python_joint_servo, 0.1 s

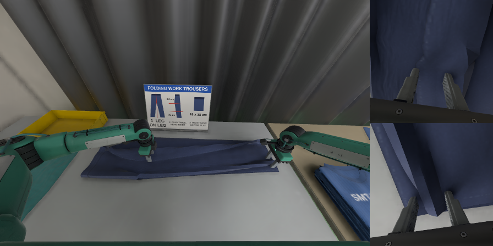R joints 82 74 -105 105 -99 69 -56, 498 -465 21, 0 0 -100, 100 -3 0, 44. L joints 72 44 -90 109 73 -82 -27, 527 188 31, 0 0 -100, 100 -5 0, 39. Torso joints 632. Base. Head 0 42. Camera 139 -1 630, 74 0 -67, 0 -100 0
right.servo_j([1.431, 1.297, -1.834, 1.828, -1.720, 1.201, -0.975])
right.gripper.move(0.044)
left.servo_j([1.255, 0.770, -1.579, 1.898, 1.276, -1.431, -0.469])
left.gripper.move(0.039)
torso.move(0.632)
base.move(0.000, 0.000, 0.000)
head.move(-0.001, 0.733)

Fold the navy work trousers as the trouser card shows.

left.servo_j([1.252, 0.769, -1.580, 1.896, 1.273, -1.428, -0.470])
